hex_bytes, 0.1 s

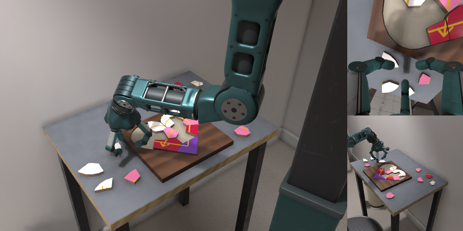R -138 687 753, 1 100 1, 52 0 -85, 50, tips 0 -33 138, 29 17 138, -28 16 138. Base. Camera 731, 0 61 80, 100 0 0

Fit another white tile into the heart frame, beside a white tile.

6AC7CC8007F9800699AA5800800800800800800800800800800800800
